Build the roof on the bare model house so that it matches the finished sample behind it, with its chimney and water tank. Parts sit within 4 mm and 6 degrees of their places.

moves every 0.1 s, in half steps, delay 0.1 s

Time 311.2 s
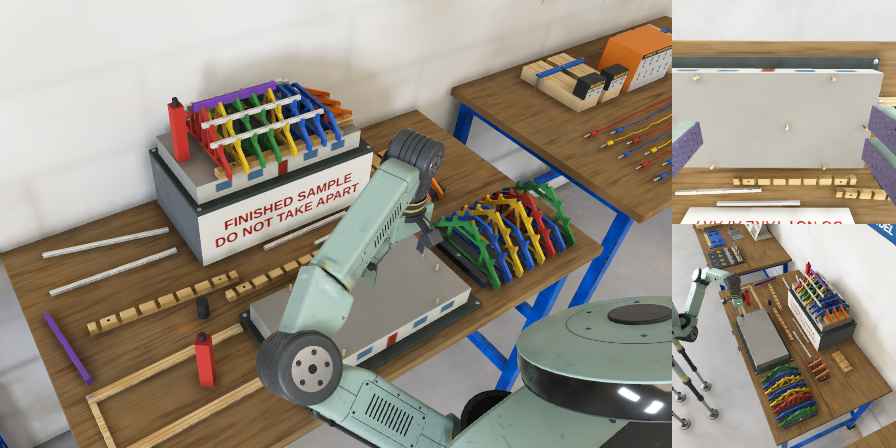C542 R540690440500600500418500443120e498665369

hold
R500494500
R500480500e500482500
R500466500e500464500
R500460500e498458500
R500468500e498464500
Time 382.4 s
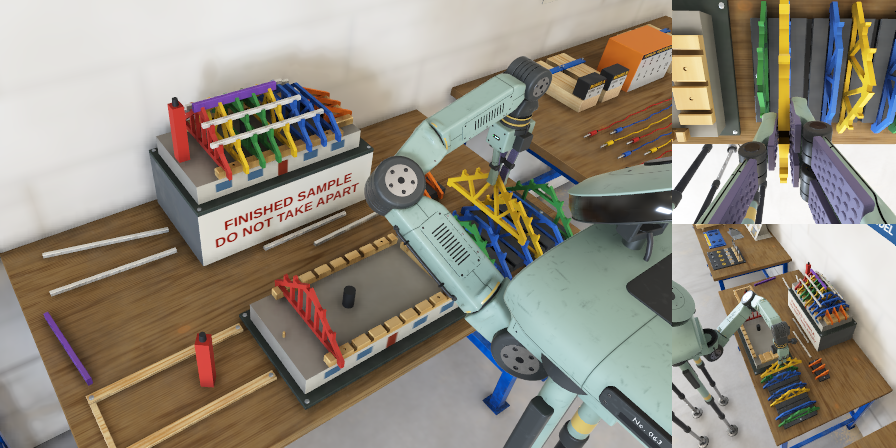C542 R602695516500600501582499557007e536663460

R410502438
R408508437
R410508438e459510398
R411508436e467502388
R409508435e476502383
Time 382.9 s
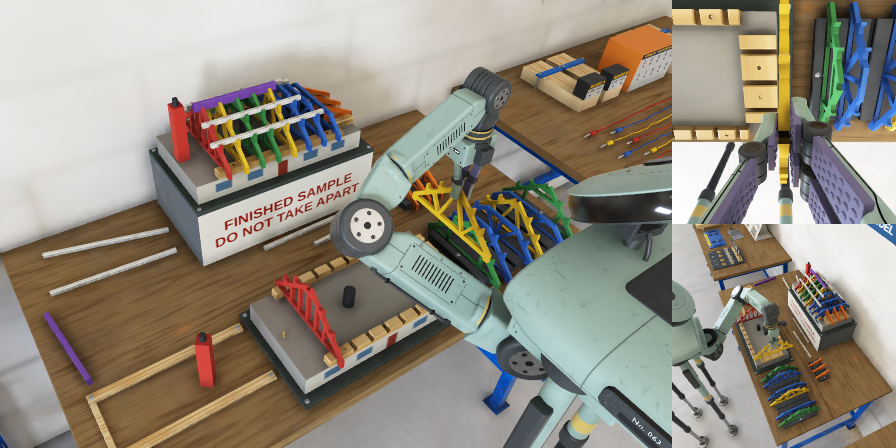C542 R578694499500600501582499557007e521668437

R408508437e487498379
R410508438e494502385
R411508436e501504390
R410508438e511502394
R410508438e520498398
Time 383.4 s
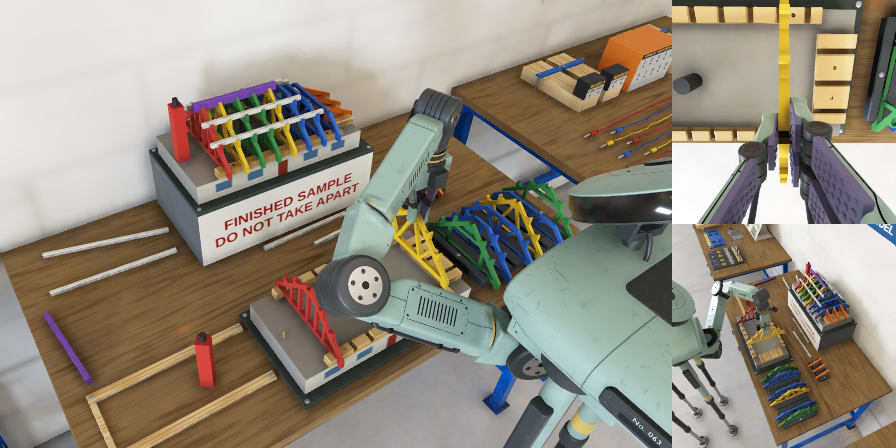C542 R553696481500600501582499557007e518670404

R410508438e522504409
R412508438e527502416
R410510438e527506424
R412514438e532500431
R414522440e528504440
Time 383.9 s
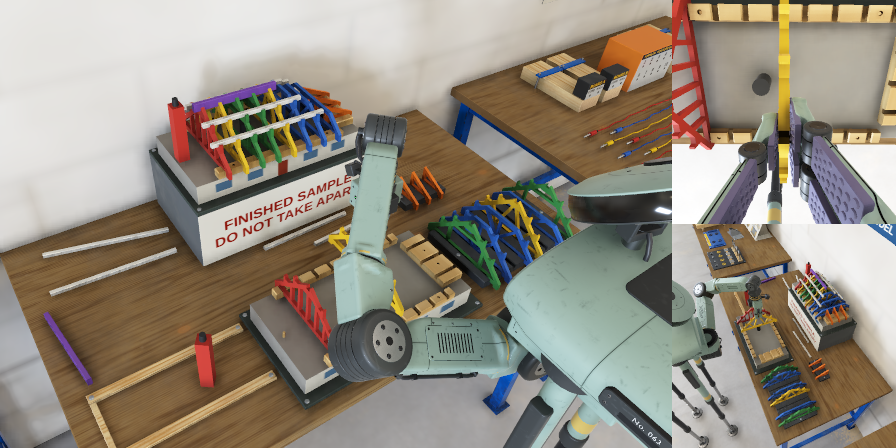C542 R528699464500600501582499557007e524671379

R428536451e526502450
R448546463e520506461
R471544480e509512477
R491536494
R498520500
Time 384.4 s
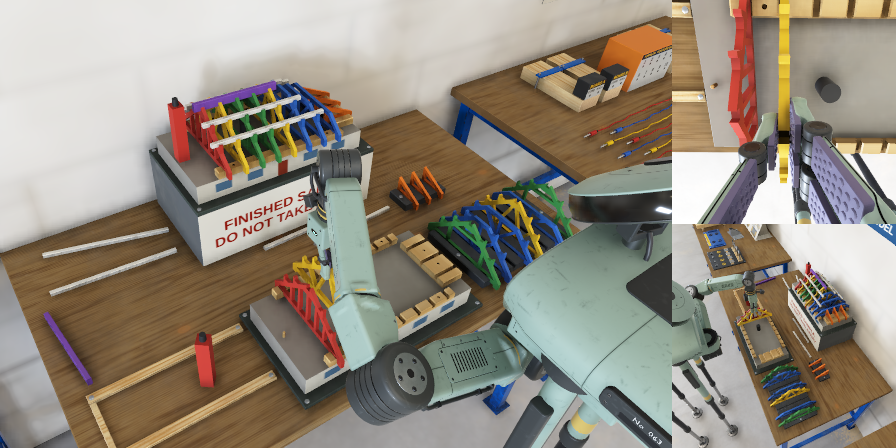C542 R511708452500600500582500557007e530673367

hold
hold
R500500500
R500504502
R500508502
R500510500
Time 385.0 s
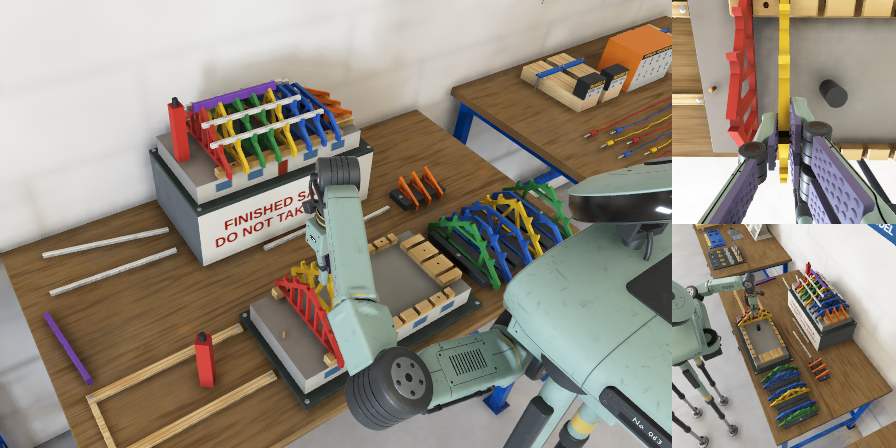C542 R511711452500600500582500557007e530674366

R500510500
R500510500
R500510500
R500510500
R500510500
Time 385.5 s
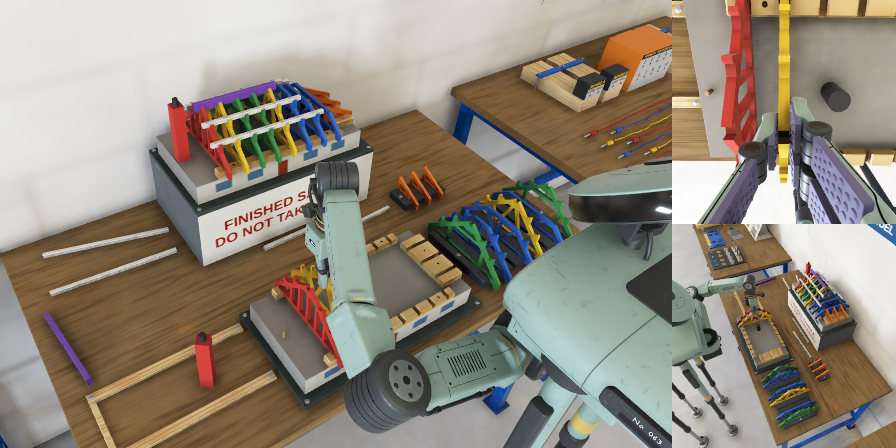C542 R511714452500600500582500557007e529676366

hold
hold
R500502500500500500516
hold
hold
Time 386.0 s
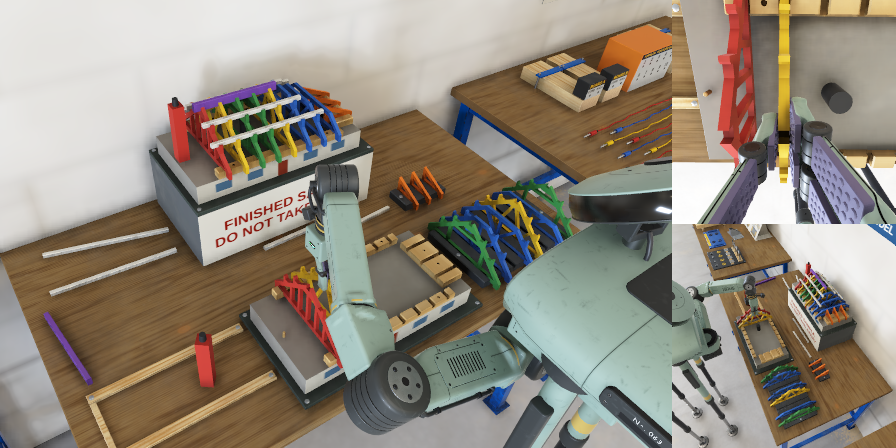C542 R511715452500600500582500557007e529676366

hold
hold
hold
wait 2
R500486500
R500470500
